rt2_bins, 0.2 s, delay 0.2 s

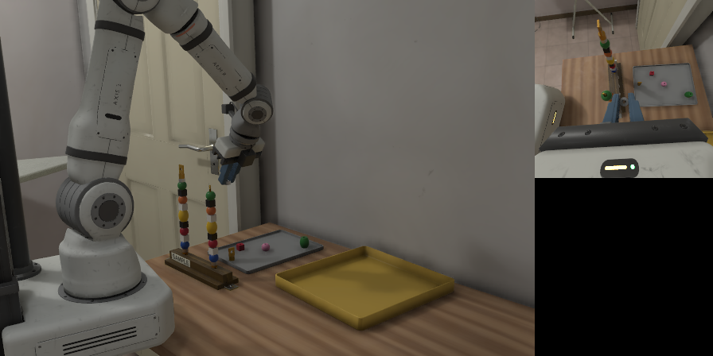R 415 195 260, -11 54 -84, 98 21 1, 15. Base. Camera -159 -1109 614, 45 86 -24, 88 -47 -3

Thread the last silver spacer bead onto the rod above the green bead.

0 124 127 129 128 127 129 229 128 128 128
